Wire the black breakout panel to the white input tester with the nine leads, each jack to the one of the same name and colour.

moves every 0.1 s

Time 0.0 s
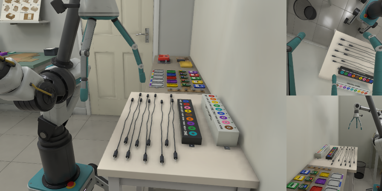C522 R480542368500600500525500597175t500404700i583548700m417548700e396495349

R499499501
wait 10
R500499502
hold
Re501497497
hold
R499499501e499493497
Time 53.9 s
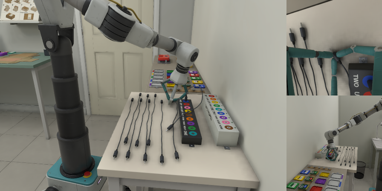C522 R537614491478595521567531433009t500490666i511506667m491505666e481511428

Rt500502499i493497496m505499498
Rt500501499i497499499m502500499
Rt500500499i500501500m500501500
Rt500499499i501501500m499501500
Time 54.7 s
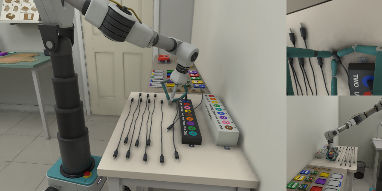C522 R537613491478595521567531433018t500485666i514508668m487507666e481511429

Rt500486501i511507500m487507501
Rt500489501
Rm495503500
hold
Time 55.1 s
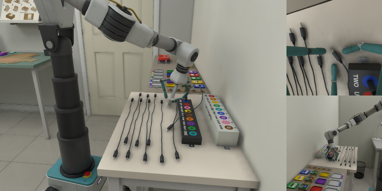C522 R537613491478595521567531433046t500471667i525515668m474514667e481511428

Ri501500500
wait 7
R499498501
R500496501
R500493501
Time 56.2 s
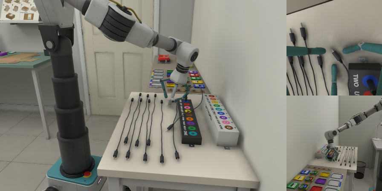C522 R537613491478595521567531433047t500470667i526515668m474515667e481511428

R500489501
R499486501e504493492
R499481501e504491489
R499478501e504489488
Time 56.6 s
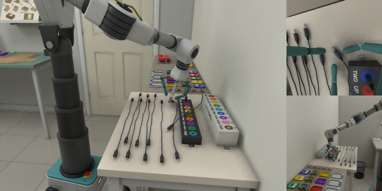C522 R537609491478595521567530433047t500470667i526515668m474515667e482509426

R499474501
R499473501
R498479501
R499487501
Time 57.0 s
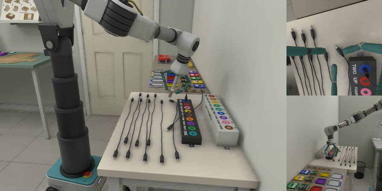C522 R537602491478595521568530433047t500470667i526515668m474515667e483506422

hold
hold
hold
hold
R499491500499499500500
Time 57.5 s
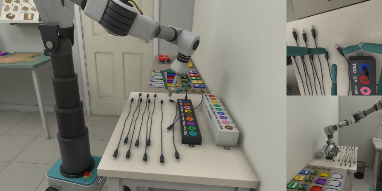C522 R537601491478595521567531433047t500470667i526515668m474515667e483505421

R498482498498496500500
R497474490496491499500
R496471480494485499500
R494474469492480498500
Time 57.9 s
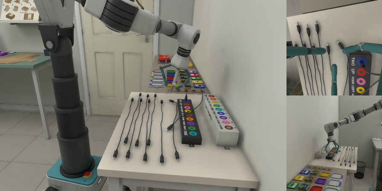C522 R537594487477596515574527439047t500470667i526515668m474515667e484502419

R493479461491477498500
R492485456491476497500e503482477
R492489454491476497500
R493493452491476496500
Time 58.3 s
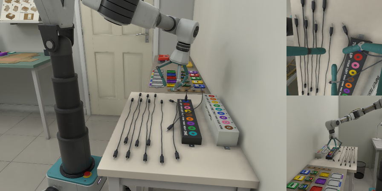C522 R535590472479598501588519457047t500470667i526515668m474515667e485497412

R492496452491475496500
R492497452491475496500
R492498453492475495500
R492499453492476494500e491488467
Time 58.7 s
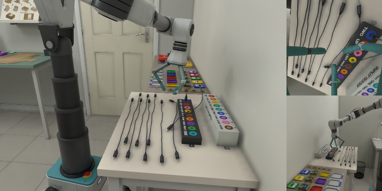C522 R533589456485598487597512481047t500470667i526515668m474515667e483494402

R492500453493476494500
R493501454493476493500
R492504455494475493500
R493507455494475493500
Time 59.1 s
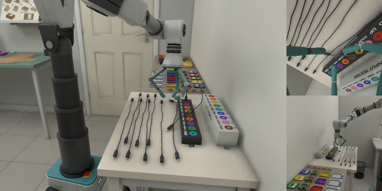C522 R532590441498597478600504506047t500470667i526515668m474515667e479490391

R493510456495475493500
R493516459495475493500e478497467
R494522462496476492500e477500469
R495529469496476492500
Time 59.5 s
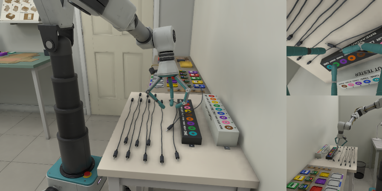C522 R531595428512596474595497532047t500470667i526515668m474515667e473489380

R496534476497477492500
R497536486498481493500
R498532493499487495500
R498523498
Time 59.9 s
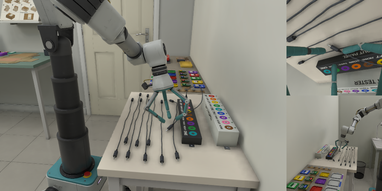C522 R531606423523594476586492550047t500470667i526515668m474515667e467493376

R499512500
hold
hold
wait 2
R500503501t500505500i496497500m504498500
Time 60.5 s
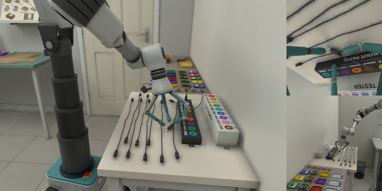C522 R531608423524594476586491551047t500470667i526515668m474515667e466495376

R501508500
R501511500t500505500i495498500m504498500
R500511500t500505500i495498500m504498500
R500509500t500505500i495498500m504497500
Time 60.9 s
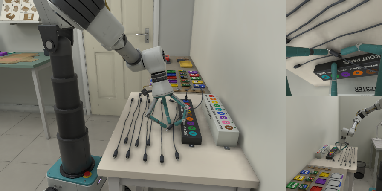C522 R532611422524594476586491551034t500477667i520512668m479512667e466497377

R499506501t500505500i496497500m504497500
R499503501t500505500i496497500m504498500
R499502501t500505500i496497500m504498500
Rt500505500i496498500m504498500
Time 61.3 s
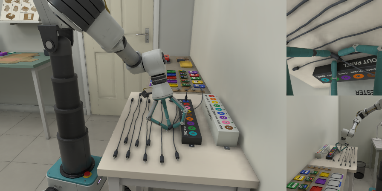C522 R532613422524594476586491551021t500484667i515508667m484509667e466498378

R499500500t500505500i496498500m504498500
Rt500499500i496498500m504498500
Rt500498500i496498500m504498500
R499499501i496498500m504498500
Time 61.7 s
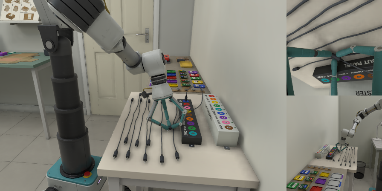C522 R532613422524594476586491551013t500485667i510506668m489507667e466498378

Rt500502499i498499499m501499499
R499496501t500506497i494497496m505497497e502495499
R499492501t500509495i490495493m510495494
R499486501t500508495i489495493m511494493
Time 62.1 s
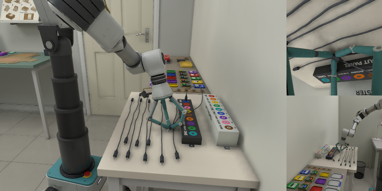C522 R531612422524594476586491551009t500490665i509504667m489506667e466497377

R499482501
R499477501t500503499i489498494m511494493
R500475501t500501501m512494493
R500479501
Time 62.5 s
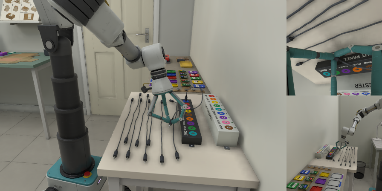C522 R531607422524594476586491551006t500494662i509502666m489505667e466494375

R499487501t500500501i489499494m513495492
hold
hold
R500498501499500500500i488500494
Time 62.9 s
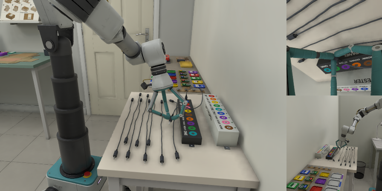C522 R531604422524594476586491551006t500493663i509502666m489505667e466493374

Rt500500501
hold
hold
Rm513496492
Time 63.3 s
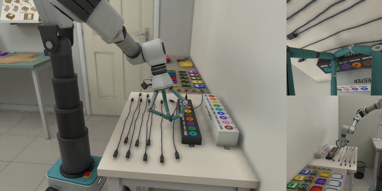C522 R531604422524594475586492551006t500493663i509502666m488505667e466493375

Ri487501494
R499499502
hold
R499496502t500500501i487501493
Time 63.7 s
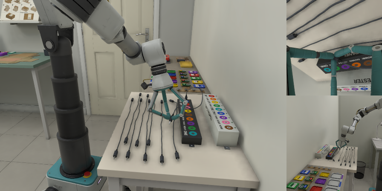C522 R531604422524594475586492551006t500493664i509502666m488505667e466493375

R499486501502501499500
R499472501504502498500m513495491
R499456501507504497500e489477478
R499444501509506496500e485471473
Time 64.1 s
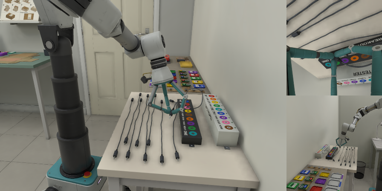C522 R531595422525594479587488548006t500493664i509502666m488505667e465490372

R499434502511508495500t500499501e481467470
R499428502513509494500m514495491e477466469
R500424502513509493500
R502423503513510493500
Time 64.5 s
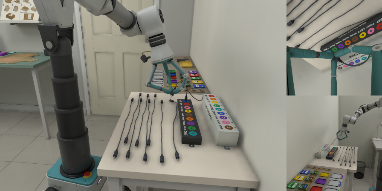C522 R532574423530595489589476538007t500492664i509502666m488505667e459480362

R508424504513510492500
R515427505513510492500t500500501
R526432506512510491500i487502493e491476490
R537439507512511491500
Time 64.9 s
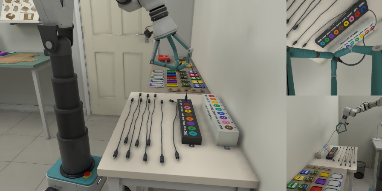C522 R538552425538592498590463524007t500492665i509502666m488506667e453472357

R549449508511511490500
R559461509511512490500
R565475509511512490500
R568488509511512489500e523510519
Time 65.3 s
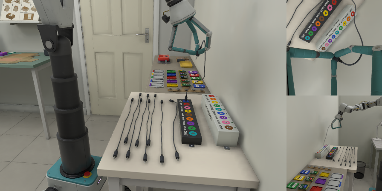C522 R556540427547588504588453507007t500492665i509503666m488506667e457469359

R567507508510512488500e522520521
R562524507509513488500e519529522
R551542505509513487500e513541521
R540556504509513487500
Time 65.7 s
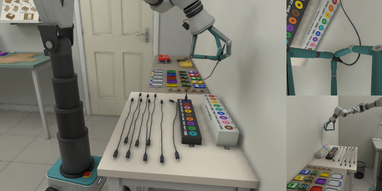C522 R576547429558581505581443490007t500492665i509503666m488506667e464476366

R528567502508512488500i487502494
R519572501506510489500
R513574501e494553521
R510572501m514495491e496545522
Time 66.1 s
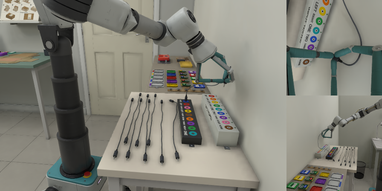C522 R584568429566575504574436478007t500492665i508503666m488506667e464493373

R508565500e499536522
R506557501e499531521
R503545501e499525517
R501534501500500499500e499519513
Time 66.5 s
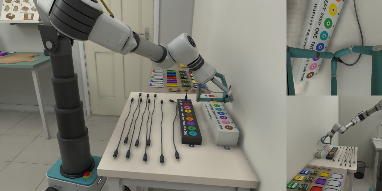C522 R586586429567574504573436478007t500492665i508503666m488506667e464503379

R500521501
hold
Rm515496491
hold
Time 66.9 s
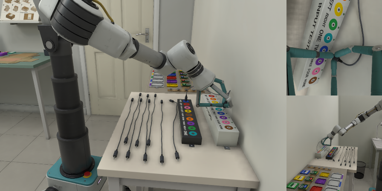C522 R586590429567574504573435478007t500492665i509503666m488506667e464506381

hold
R498499502502500500500
R496500502503500500500
R495502502
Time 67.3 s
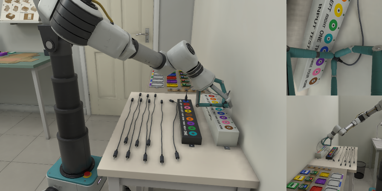C522 R586590429567574505573436477007t500492665i509503667m488506667e463506381

R496503502
R497504502
R498505501
R498505501
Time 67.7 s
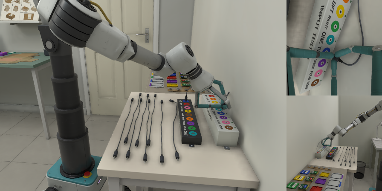C522 R585592429567574506573436476007t500492665i509503667m488506667e463508381

R498505501i488501494
R498505501
R498504501i487501494
R499503501
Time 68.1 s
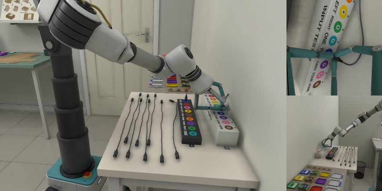C522 R585594429567574506573436476007t500492665i509503667m489506667e462509382

R499502501
R498501501
R497500501500499501500
R497499501501498506500
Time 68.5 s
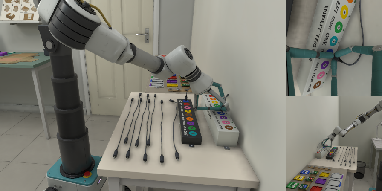C522 R584594429567574506573436476007t500492665i509503667m489506667e462509382

R497499501501496512500i487501494
R498498501502495517500t500504497i489496494m511494494
R498498501502495520500t500504496
R498498500499495521500e535460516
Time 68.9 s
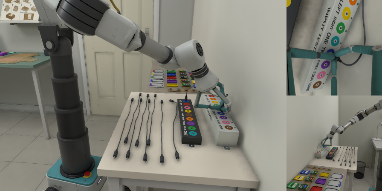C522 R583595429553584510584450479005t500495662i510502667m489505666e468501382

R499497500495495522500t500500499
R499497500492495523500t500500501
R499497501490496522500
R498499502489497517500i488498494
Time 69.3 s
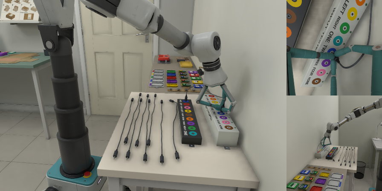C522 R582595429532595505594469487006t500494664i510502667m489504666e479491391

R496502502489499511500t500501499m511497494
R496505502t500498501i491500496m508499496
R496507501495500502500m509499496
R497508500t500503499i488497495m511495495
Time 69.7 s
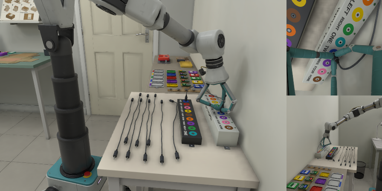C522 R581596428526597498596474490007t500492664i510502667m489505666e483489399

R498509501t500505498i487496494m512494494
R498508501m513494494
hold
Rt500503498
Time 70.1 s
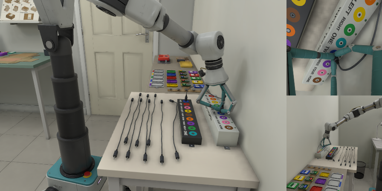C522 R581598428526597497596474490005t500495663i510502666m489505666e484490400

hold
Ri486496494
hold
Rt500503499
R499502500500500503500t500500501i490498496m510496496
R501499501501500505500t500494503i497502499m503500500
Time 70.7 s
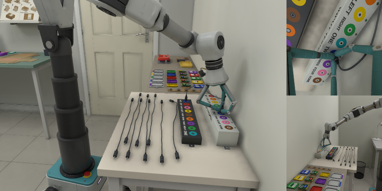C522 R581598428525597497596475490006t500494664i510502667m489505666e484490400

R501497501501500505500t500490504i502505501m498503501
R501496502t500490503i503506501m497503501
R501492501t500495501i504506501m497504502
R500487502
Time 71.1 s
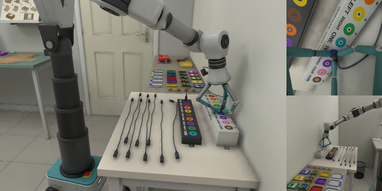C522 R581597428521598498597479490019t500484667i514508667m486508667e485490403

R499484501i501500500
R499483501i499499500m500499500e502489495
R499487500
hold
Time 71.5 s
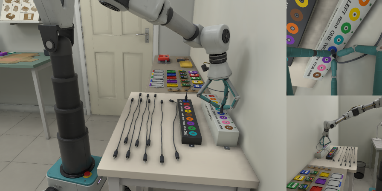C522 R581593428521598498597479490018t500484667i513508667m486507668e485487401

hold
hold
hold
Rt500502500i498499500m503499500
Rt500505500i496498500m505498500
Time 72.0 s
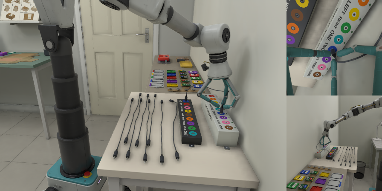C522 R581592428521598498597479490015t500485667i512507667m488507668e485486400

Ri496498500
R498499502t500505500i496498500m504497500
Rt500505500i496498500m504497500
Rt500505500i496498500m504497500
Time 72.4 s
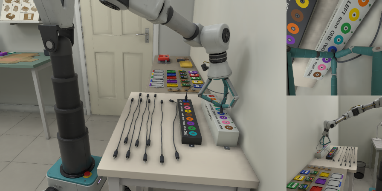C522 R581592428521598498597479490003t500492667i507504667m493504668e485486400

Rt500505500i496497500m500500499
Rt500501500i499499500m502500499
R499499501t500504498i495497497m507497497
Rt500506495i492495494m511494494
hold
Rt500506496
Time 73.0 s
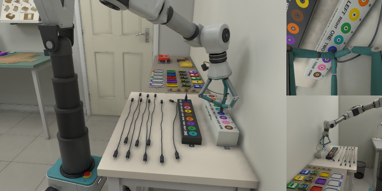C522 R581592428521598498597479490001t500495666i507503667m493503668e485486400

R498499501i491495495
R498501501
R497502501
R497505501
R497507501t500507496i490494494m511494494
R497509501t500508495i489494493m512493493
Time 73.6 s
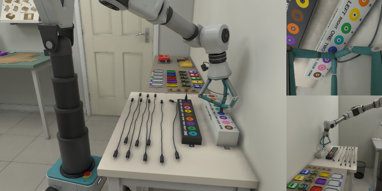C522 R581593428522598498597478490001t500495666i507504667m493504667e485487400

R497510502i488493492m513493492
R497510501i488494493
R496510501
hold
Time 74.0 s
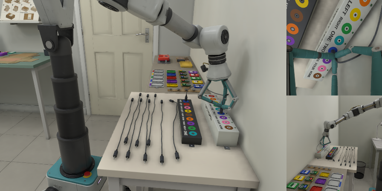C522 R581593428522598498597478490000t500496665i507504666m494505666e485487401

R497510501
hold
hold
hold
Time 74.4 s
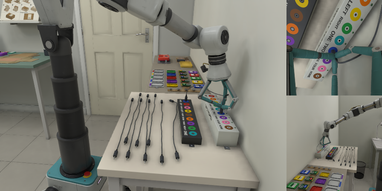C522 R581594428522598498597478490000t500497664i507504666m494505666e485488401

R496507502m512492494
R496504502t500499500i495497497m505496497
R496502502t500484502i508505500m491504500
R496500502t500475503i518510501m482509501
R497497501t500478503i520511503m480510502
